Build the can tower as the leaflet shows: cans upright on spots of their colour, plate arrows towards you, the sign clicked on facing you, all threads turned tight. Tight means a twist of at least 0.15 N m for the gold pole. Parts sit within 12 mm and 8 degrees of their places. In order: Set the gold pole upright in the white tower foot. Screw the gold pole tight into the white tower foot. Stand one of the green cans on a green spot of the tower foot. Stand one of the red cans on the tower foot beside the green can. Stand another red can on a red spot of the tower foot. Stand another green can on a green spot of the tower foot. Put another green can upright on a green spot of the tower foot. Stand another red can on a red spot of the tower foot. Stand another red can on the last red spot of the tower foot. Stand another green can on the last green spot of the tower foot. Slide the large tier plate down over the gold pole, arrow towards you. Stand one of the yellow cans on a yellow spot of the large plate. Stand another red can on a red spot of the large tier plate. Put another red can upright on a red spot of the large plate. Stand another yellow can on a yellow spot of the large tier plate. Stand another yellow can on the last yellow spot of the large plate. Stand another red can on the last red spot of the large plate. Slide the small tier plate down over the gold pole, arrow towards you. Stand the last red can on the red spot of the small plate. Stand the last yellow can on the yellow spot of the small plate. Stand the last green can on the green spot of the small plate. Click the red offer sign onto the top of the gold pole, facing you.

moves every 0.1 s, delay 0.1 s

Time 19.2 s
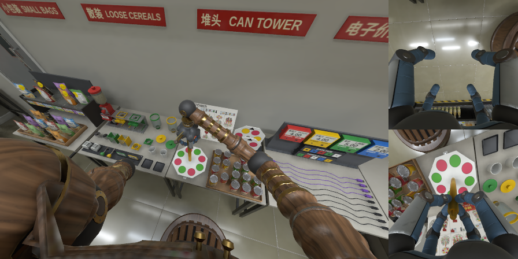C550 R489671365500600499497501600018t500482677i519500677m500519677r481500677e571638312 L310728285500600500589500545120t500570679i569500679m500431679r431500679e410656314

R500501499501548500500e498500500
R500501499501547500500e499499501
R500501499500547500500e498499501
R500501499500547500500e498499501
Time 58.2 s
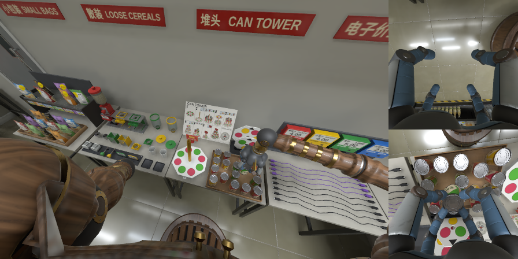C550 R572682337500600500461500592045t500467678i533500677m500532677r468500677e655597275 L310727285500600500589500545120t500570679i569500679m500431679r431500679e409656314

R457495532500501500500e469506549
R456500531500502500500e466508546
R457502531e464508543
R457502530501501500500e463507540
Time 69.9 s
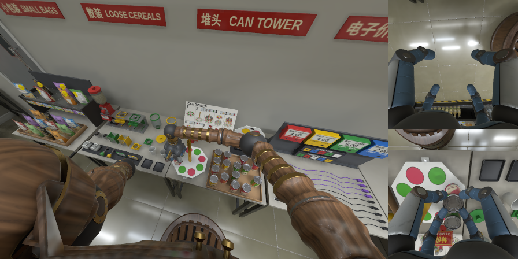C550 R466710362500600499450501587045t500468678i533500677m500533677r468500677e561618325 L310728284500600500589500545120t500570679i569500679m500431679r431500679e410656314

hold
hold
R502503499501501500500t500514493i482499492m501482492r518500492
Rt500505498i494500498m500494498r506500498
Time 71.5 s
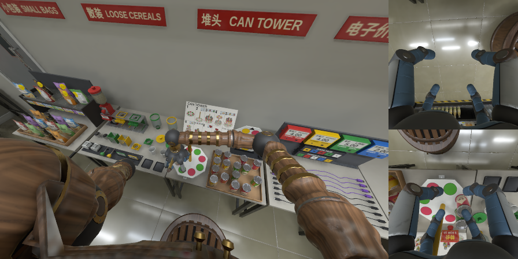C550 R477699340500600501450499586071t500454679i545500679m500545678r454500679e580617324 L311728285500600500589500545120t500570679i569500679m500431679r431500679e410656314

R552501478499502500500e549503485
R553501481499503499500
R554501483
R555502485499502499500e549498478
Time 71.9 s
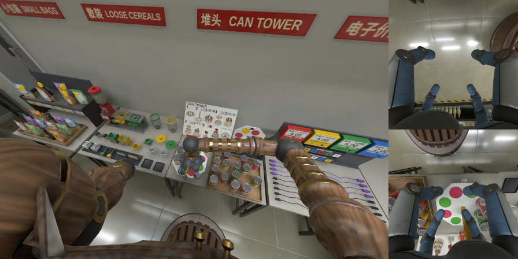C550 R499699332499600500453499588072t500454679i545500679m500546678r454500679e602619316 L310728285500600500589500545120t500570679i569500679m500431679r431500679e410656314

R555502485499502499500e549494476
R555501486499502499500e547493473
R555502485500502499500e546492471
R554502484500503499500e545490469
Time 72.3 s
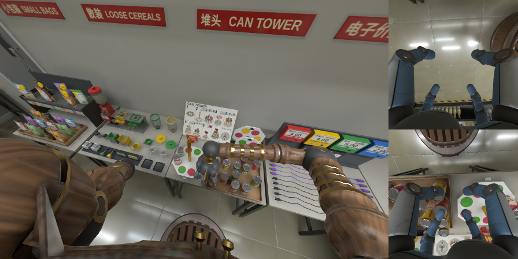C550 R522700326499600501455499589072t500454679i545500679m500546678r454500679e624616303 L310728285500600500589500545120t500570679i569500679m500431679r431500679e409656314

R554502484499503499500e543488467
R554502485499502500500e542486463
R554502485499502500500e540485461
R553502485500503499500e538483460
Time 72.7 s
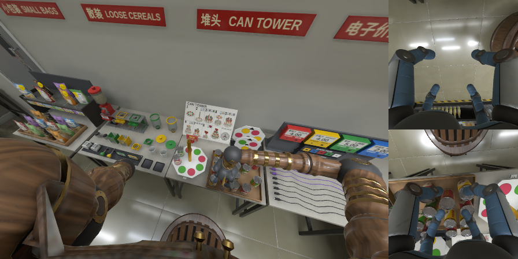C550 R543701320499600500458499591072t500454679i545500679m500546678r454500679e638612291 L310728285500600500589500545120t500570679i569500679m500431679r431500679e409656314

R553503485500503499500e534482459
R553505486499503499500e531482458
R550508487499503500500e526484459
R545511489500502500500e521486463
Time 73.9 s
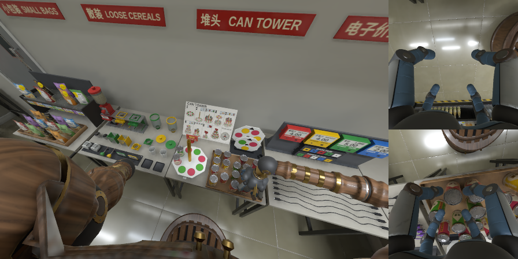C550 R579708311500600500464500593070t500455679i545500679m500545678r455500679e661601259 L310728285500600500589500545120t500570679i569500679m500431679r431500679e409656314

R499516498t500512500i489500500m500489500r512500500
R500514498t500502500i497500500m500498500r503500499
R500508498t500507497i489500496m500489496r512500495
R500502499500501501500t500515493i478500490m500478490r522500489
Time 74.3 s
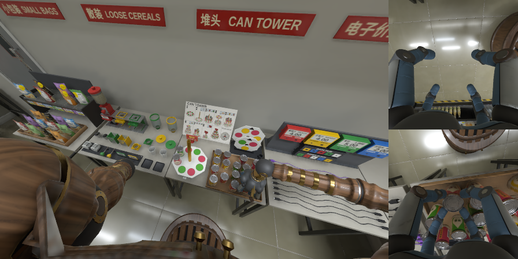C550 R579714311500600500464501593053t500464679i536500679m500537678r464500679e659604258 L310728285500600500589500545120t500570679i569500679m500431679r431500679e409656314

Rt500521491i471500486m500471486r529500486
Rm500474488
Rm500475488
R501497499
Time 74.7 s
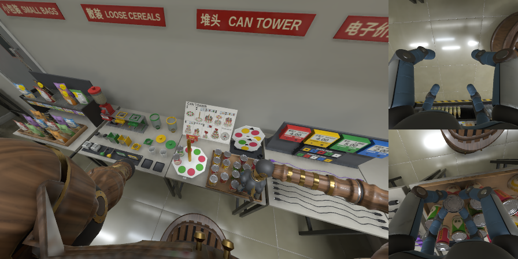C550 R579714311500600499465500594045t500468678i533500677m500532677r468500677e659605258 L310728285500600500589500545120t500570679i569500679m500431679r431500679e409656314

R501488499
R500478500
R501467505e504480507
R502460512500502500500e504476510
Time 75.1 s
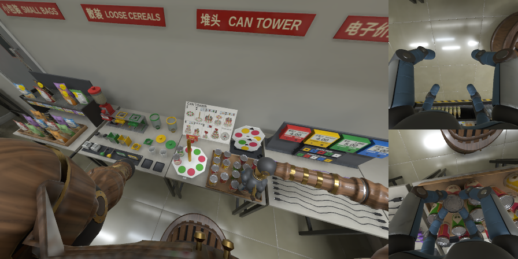C550 R579705312500600500465500594045t500468678i533500677m500532677r468500677e661600258 L310728285500600500589500545120t500570679i569500679m500431679r431500679e409656314

R499460524500504500500e500480517
R494465534500506500500e494487526
R485473540500507499500e487497536
R476481542500508500500e481503542
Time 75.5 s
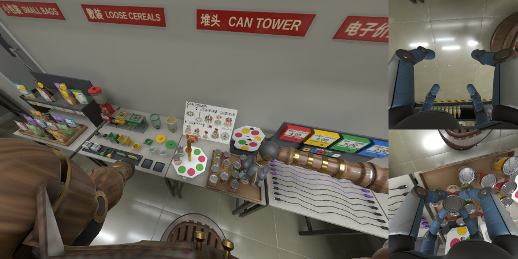C550 R577692324500600500472500596045t500468678i533500677m500532677r468500677e660594265 L310728285500600500589500545120t500570679i569500679m500431679r431500679e409656314

R468489540500508500500e476507545
R465493538501508500500e472508545
R462496536501508500500e469511543
R462498536501509500500e467511541
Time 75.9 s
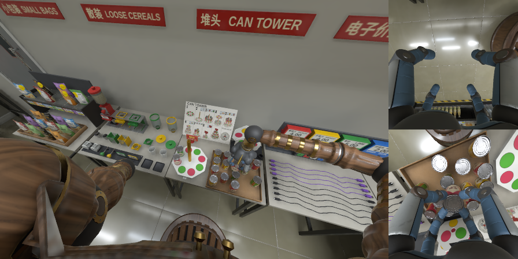C550 R563687341500600499484501599045t500468678i533500677m500532677r468500677e650596284 L310728285500600500589500545120t500570679i569500679m500431679r431500679e409656314

R463498537501509500500e465509539
R464498537501509500500e464507537
R465499538501509500500e464506534
R464500537501509500500e462506532
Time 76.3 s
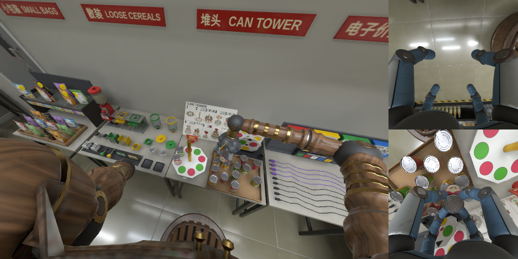C550 R546687358500600498498502600045t500468678i533500677m500532677r468500677e635600301 L310728285500600500589500545120t500570679i569500679m500431679r431500679e409656314

R463500537502508500500e460505530
R463501536502508500500e458503529
R462503534501508500500e456503527
R460505531501508501500e454504525
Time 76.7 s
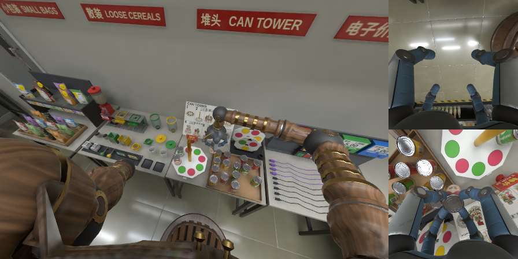C550 R530688374501600499511501599045t500468678i533500677m500532677r468500677e617602315 L310728285500600500589500545120t500570679i569500679m500431679r431500679e409656314

R458507529502507501500e452505522
R457508527502506500500e449504520
R455510524502506500500e447504517
R455513519502505500500e447506514
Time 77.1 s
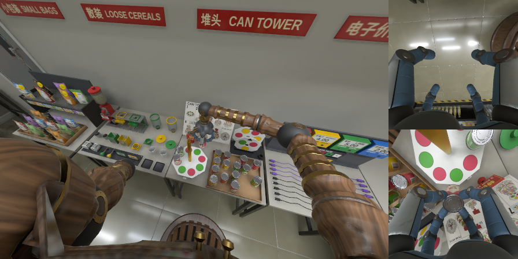C550 R511692387500600498522502598045t500468678i533500677m500532677r468500677e596603325 L310728284500600500589500545120t500570679i569500679m500431679r431500679e409656313

R455518511502504500500e449508509
R457523502e454511504
R466527493e465513500
R478528487e478515497
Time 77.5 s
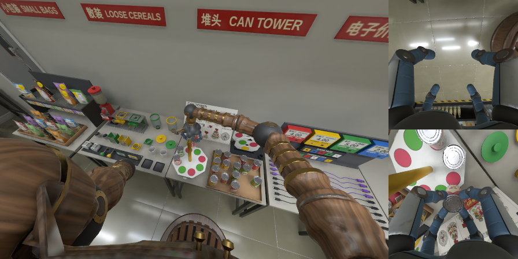C550 R490702390501600499527501596045t500468678i533500677m500532677r468500677e571608329 L310728284500600500589500545120t500570679i569500679m500431679r431500679e410656313

R490523490e487513496
R497518495e491510496
R500508498e495505498
R501502498e497502499
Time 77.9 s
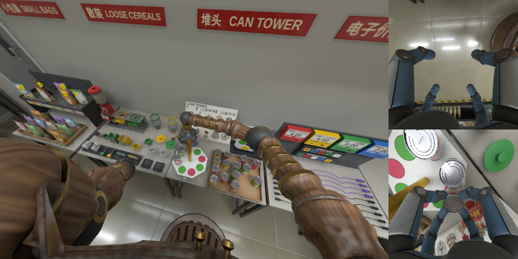C550 R486710388501600500527500596045t500468678i532500677m500532677r468500677e567612328 L310728284500600500589500545120t500570679i569500679m500431679r431500679e410656314

Re497501500
hold
Rt500513494i480500491m500481491r521500490
Rt500504498i493500497m500493497r507500497
Rt500499500i501500500m500501500r499500500
Rt500499500i501500500m500501500r499500500
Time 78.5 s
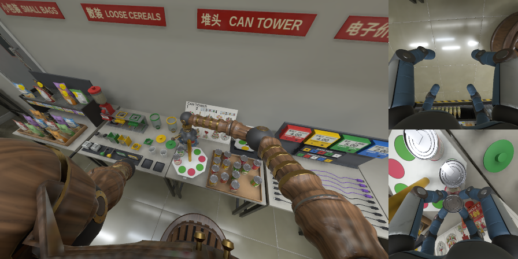C550 R486710388500600500527500596048t500466678i534500678m500534677r466500678e568612328 L310728285500600500589500545120t500570679i569500679m500431679r431500679e410656314

R501500498t500498500i502500500m500501500r499500500
R501492499t500498500i502500500m500502500r498500500
R503483501500501500500t500494500i506500500m500506500r494500500
R510478509500503500500t500490501i510500501m500511501r489500501
R520479515500505500500t500491501m500509501
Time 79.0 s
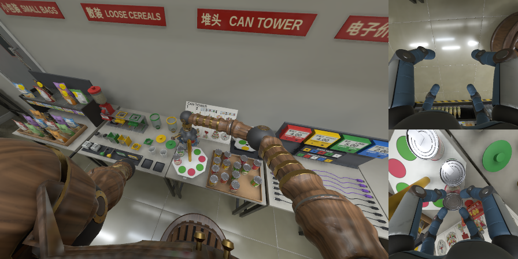C550 R487707388500600500527500596054t500463678i537500678m500536677r464500678e569611328 L310728284500600500589500545120t500570679i569500679m500431679r431500679e410656313

R532484511500506500500i506500501m500506501e521491500
R542490501500506501500e534495497
R548494490500505500500t500499500e544500491
R551496481500504500500i501500500e548504486
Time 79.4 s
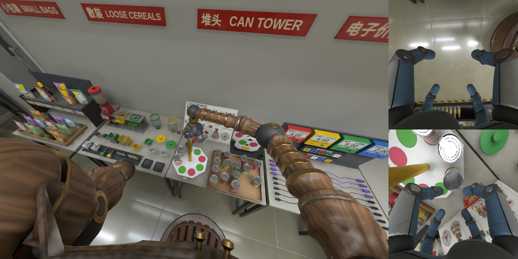C550 R502700392500600500536500593071t500454679i545500679m500545679r455500679e585608327 L310728284500600500589500545120t500570679i569500679m500431679r431500679e410656313

R550497475500503500500e550504482
R549499473499502500500m500501500e547504480
R547501471499502500500e544504478
R546501469e543503476
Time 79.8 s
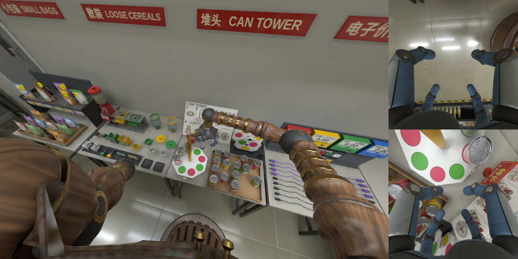C550 R523699382499600501540500592072t500454679i546500679m500546679r454500679e608609317 L310728284500600500589500545120t500570679i569500679m500431679r431500679e409656314

R545501468e542503473
R546501467e540502471
R545501466499499499500e538500470
R544501466e537499468
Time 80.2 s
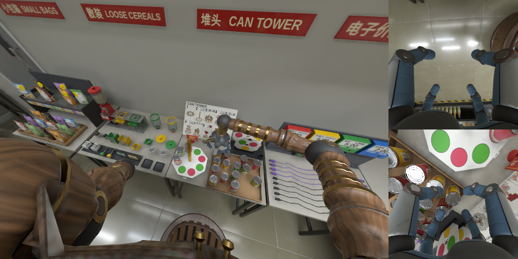C550 R543700368499600501540499591073t500454679i546500679m500546679r454500679e627610303 L310728285500600500589500545120t500570679i569500679m500431679r431500679e409656314

R544502466499498500500e536498466
R544502466499497500500e534495465
R544501466499497500500e532494463
R544501466499497500500e531493461
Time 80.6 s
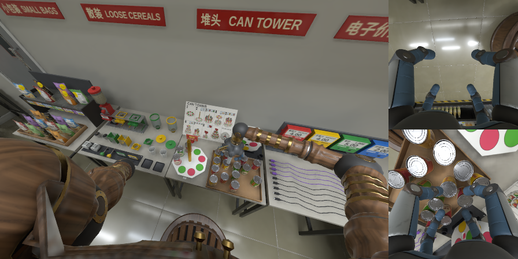C550 R560701355500600501538499593073t500454679i546500679m500546679r454500679e640609291 L310728285500600500589500545120t500570679i569500679m500431679r431500679e409656314

R543502465499497499500e529491461
R543502465499497499500e527490460
R544504466499497500500e525489458
R543506466499496500500e522489457
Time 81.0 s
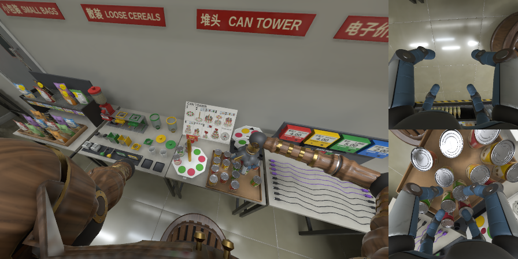C550 R581702339500600501533500595073t500454679i546500679m500546679r454500679e656604267 L310728285500600500589500545120t500570679i569500679m500431679r431500679e409656314

R540508468499496500500e518490460
R536510471500497500500e514491464
R527509477500498500500
R519506485
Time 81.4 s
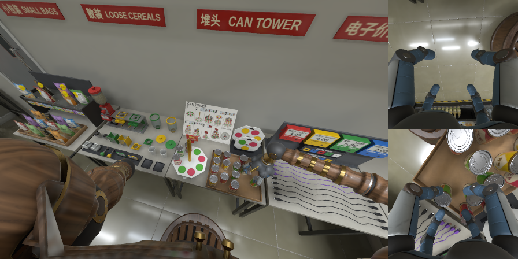C550 R596706327500600500528500596073t500454679i546500679m500546679r454500679e662601254 L310728285500600500589500545120t500570679i569500679m500431679r431500679e409656314

R509503493499499499500
hold
R500500499
hold
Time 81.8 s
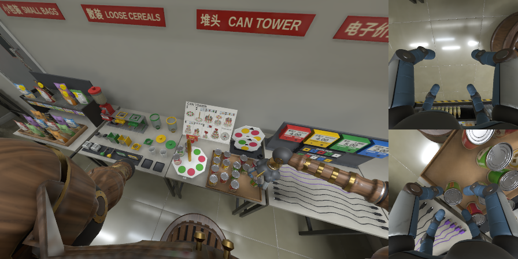C550 R601707323500600500526500597073t500454679i546500679m500546679r454500679e663600249 L310728285500600500589500545120t500570679i569500679m500431679r431500679e409656314

R500500498t500503500i498500500m500498500r503500500
R498506498t500508500i492500500m500492500r508500500
R497513497t500512500i488500500m500488500r512500500
R498515498t500511500i488500500m500488500r511500500
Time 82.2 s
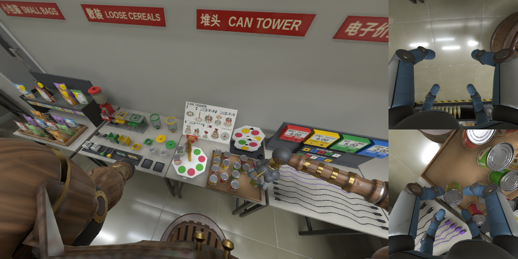C550 R601709323500600500526500596067t500457679i544500679m500544679r457500679e663601249 L310728285500600500589500545120t500570679i569500679m500431679r431500679e409656314

R500513499t500503499i495500499m500496499r505500499
R500508499t500509496i487500494m500487494r514500494
R500503499500501500500t500516492i478500489m500478489r523500488
Rt500519491i473500487m500474487r527500486
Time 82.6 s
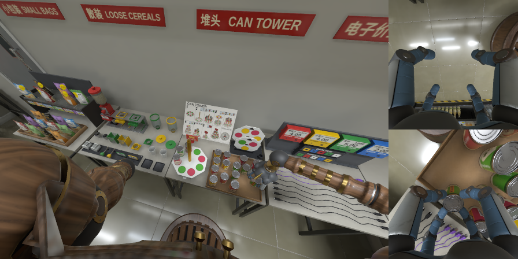C550 R600714323500600499526500596048t500466678i534500678m500534678r466500678e662604249 L310728285500600500589500545120t500570679i569500679m500431679r431500679e409656314

hold
Rr526499487
R500498499
R500488499i475500487
R499477499501499500500e505486501
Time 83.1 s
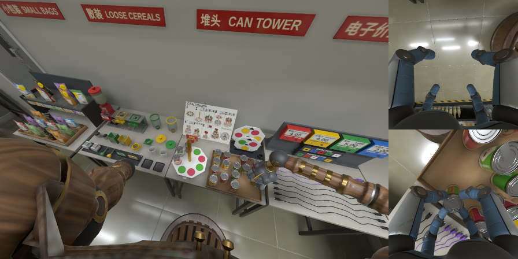C550 R600712323500600499527501596045t500468677i533500677m500533677r468500677e662603249 L310728285500600500589500545120t500570679i569500679m500431679r431500679e409656314

R493469500e505483504
R485464501e502485510
R471465502e498490520
R458470503e492498531
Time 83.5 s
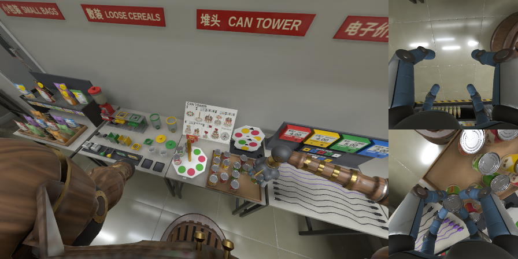C550 R595700323500600500526500596045t500468677i533500677m500533677r468500677e663598250 L310728285500600500589500545120t500570679i569500679m500431679r431500679e409656314

R450477505500499500500e487505538
R447482505499498500500e482510543
R446488505e478513545
R445492504500498501500e474514545
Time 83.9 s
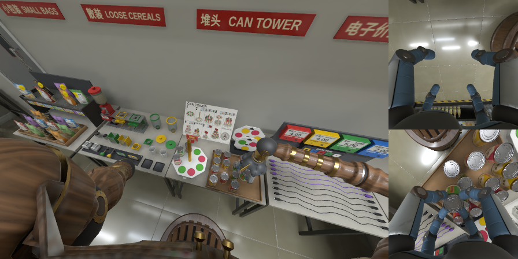C550 R573690326501600500525500597045t500468677i533500677m500533677r468500677e659599266 L310728285500600500589500545120t500570679i569500679m500431679r431500679e409656314

R445496504e471515544
R445499505501498500500e467516544
R445501505e463516543
R445501506500498501500e460516540
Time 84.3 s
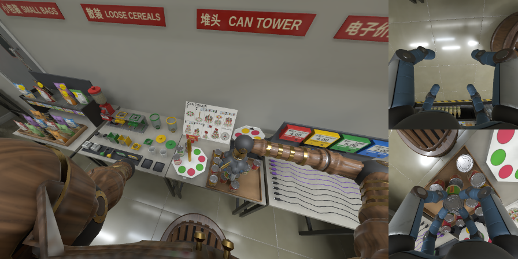C550 R549689328501600500522500597045t500468677i533500677m500533677r468500677e646605285 L310728285500600500589500545120t500570679i569500679m500431679r431500679e409656314

R446502506500498501500e459515537
R446503505e456514535
R446503505501498501500e454512533
R446504505e453512530
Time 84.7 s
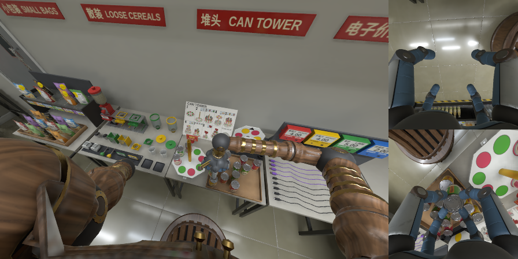C550 R524691331501600499520501598045t500468677i533500677m500533677r468500677e627612303 L310728285500600500589500545120t500570679i569500679m500431679r431500679e409656314

R446506504e451512527
R446508503501499501500e450511523
R447510504e450509520
R448512507e449509517
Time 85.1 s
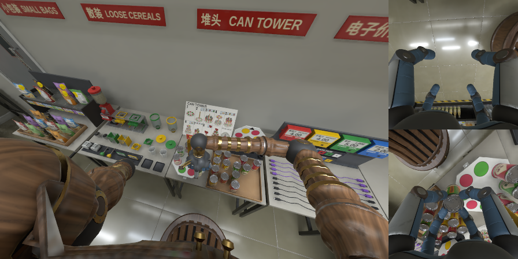C550 R497695334501600499518500598045t500468677i533500677m500533677r468500677e600618317 L310728285500600500589500545120t500570679i569500679m500431679r431500679e410656314

R451514513e450508514
R456517519501501501500e453506511
R467520524501502501500e461506507
R478522526501503501500e471505503
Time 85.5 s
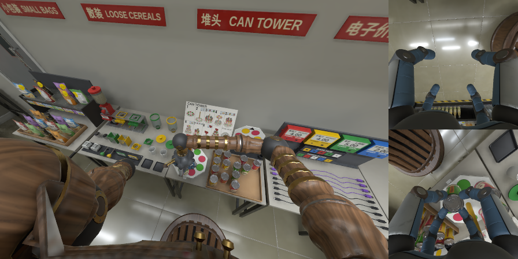C550 R480702340501600499519501598045t500468677i533500677m500533677r468500677e584620322 L310728285500600500589500545120t500570679i569500679m500431679r431500679e410656314

R490520518
R498516508
R501509502
hold
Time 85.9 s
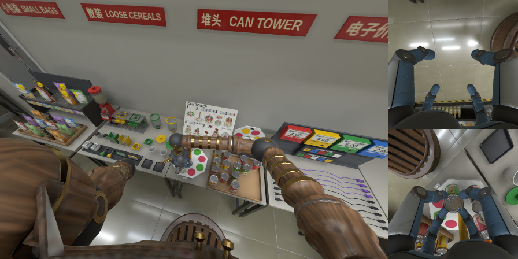C550 R475710346501600499521501598045t500468677i532500677m500533677r468500677e575623322 L310728285500600500589500545120t500570679i569500679m500431679r431500679e410656314

hold
hold
R502502500t500514494i481499491m500482492r520498491
R502502500500501500500t500505498i493500497m500494497r507499497
Rt500499500i501500500m500501500r499500500
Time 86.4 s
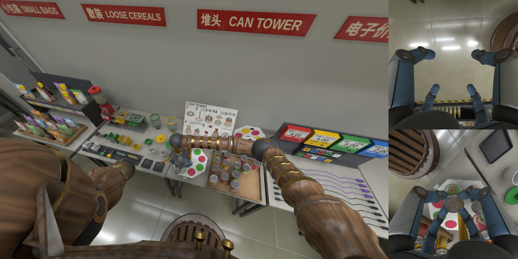C550 R475710347500600500521500598045t500468677i533500677m500533677r468500677e575623322 L310728285500600500589500545120t500570679i569500679m500431679r431500679e410656314

R502500500t500499500i501500500m500501500r499500500
R502493500501499500500t500498500i501500500m500502500r499500500
R503485497501498500500t500498500i502500500m500502500r498500500
R506480488500495500500t500494500i506500500m500506500r494500500e509491504
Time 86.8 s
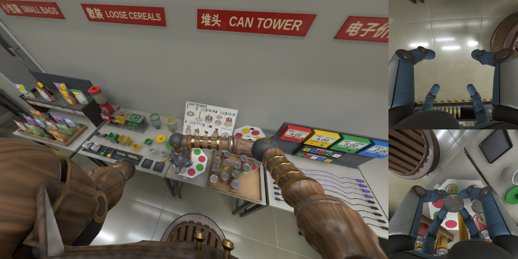C550 R475708347500600500521500598050t500465678i535500678m500535677r465500678e576622322 L310728285500600500589500545120t500570679i569500679m500431679r431500679e410656314

R512480478500490500500t500490501i510500501m500509501r490500501e515490503
R525484474500487500500m500509501r491500501e526492499
R536489476500486500500t500495501i506500501m500506501r494500501e536492495
R545494481499487500500t500498500r497500500e542492491
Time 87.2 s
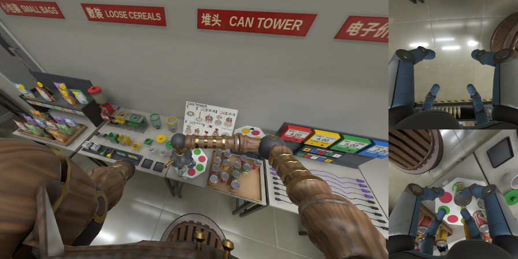C550 R483701338500600501506499600068t500456679i544500678m500544678r456500679e588618321 L311728285500600500589500545120t500570679i569500679m500431679r431500679e410656314

R551497487499488500500r498500500e546491488
R553499492499488499500t500499500e547489486
R553500494499488499500e545487485
R553501496499488499500e544484484
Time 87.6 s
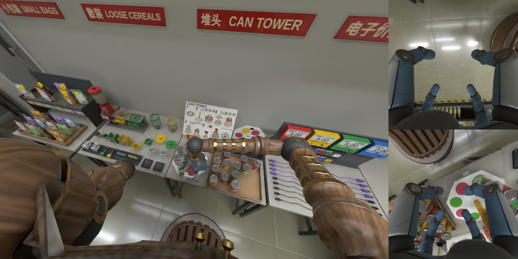C550 R501700333499600501489499599071t500454679i545500679m500545678r454500679e603616317 L310728285500600500589500545120t500570679i569500679m500431679r431500679e410656314

R554502497499487499500e543483482
R554501498499487499500e542481480
R553502498499488500500e540481478
R552503498500488500500e538480477
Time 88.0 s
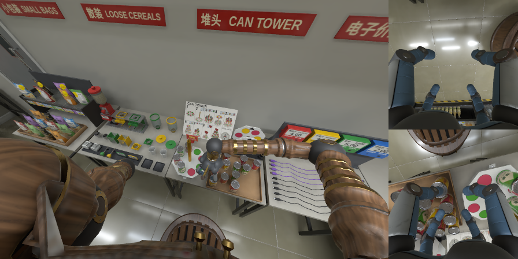C550 R524700332500600500469500595072t500454679i545500679m500545678r454500679e623608308 L310728285500600500589500545120t500570679i569500679m500431679r431500679e409656314

R553504499500488499500e535480476
R553504499500488499500e533479475
R552506500499489500500e530480475
R548508500499489500500e525483477
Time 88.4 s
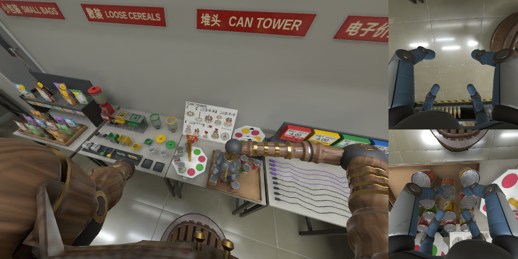C550 R550703332500600500450500587072t500454679i545500679m500545678r454500679e643597294 L310728285500600500589500545120t500570679i569500679m500431679r431500679e409656314

R543509501500490500500e520485480
R533508500500492500500
R522506500500495499500
R511504500500497499500
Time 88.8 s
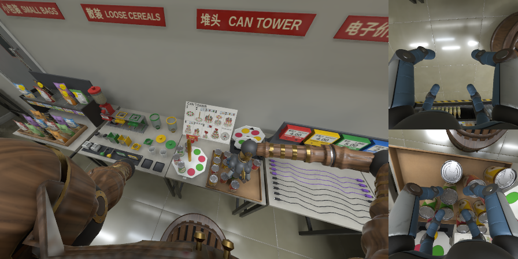C550 R565706332499600500439500580072t500454679i545500679m500545678r454500679e649592287 L310728285500600500589500545120t500570679i569500679m500431679r431500679e409656314

hold
R500499499
hold
hold
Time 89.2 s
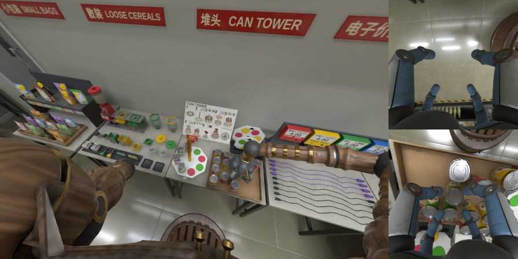C550 R568707333500600500437500578072t500454679i545500679m500545678r454500679e650592286 L310728285500600500589500545120t500570679i569500679m500431679r431500679e409656314

R499501497
R497502496
R498502496
hold
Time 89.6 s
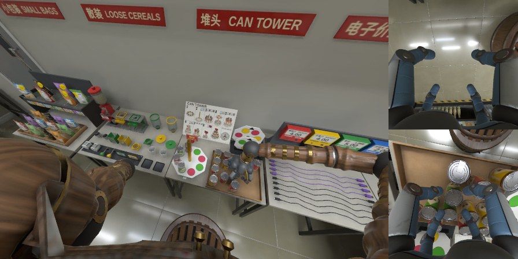C550 R567708332500600500437500578072t500454679i545500679m500545678r454500679e649593287 L310728285500600500589500545120t500570679i569500679m500431679r431500679e409656314

hold
R500499499
R500500499t500503500i498500500m500498500r502500500
R500505499t500508500i492500500m500493500r508500500
R501510499t500512500i488500500m500489500r511500500
